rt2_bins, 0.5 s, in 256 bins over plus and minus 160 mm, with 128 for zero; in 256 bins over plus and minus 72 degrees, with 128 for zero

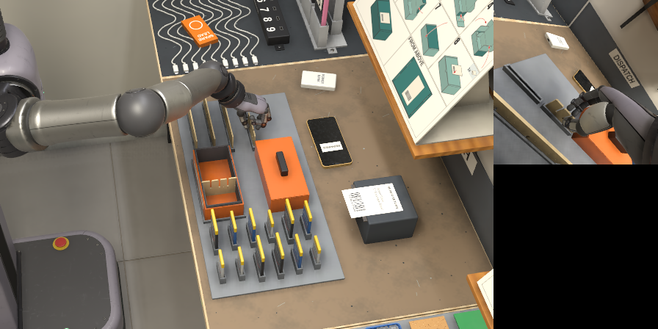R 586 -35 54, 0 0 -100, 100 -1 0, 12, tips 13 27 105, 20 52 105, 5 51 105, -9 34 55. Base. Camera 280 -1317 1433, 15 64 -76, 98 -19 3

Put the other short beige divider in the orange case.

0 128 128 128 128 128 128 255 128 135 128 128 122 128 128 123 128 128 128 128 128 128 128
